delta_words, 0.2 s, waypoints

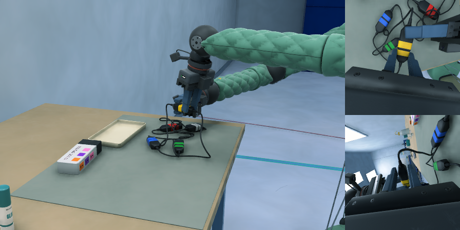R 25 338 1194, -51 0 -86, 0 100 0, 27. L 58 329 1152, -17 97 17, 72 0 69, 27. Camera 458, 1 29 96, 100 -2 0

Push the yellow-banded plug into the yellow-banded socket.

R left 1 open 9 L right 0 tipaway 0 close 26
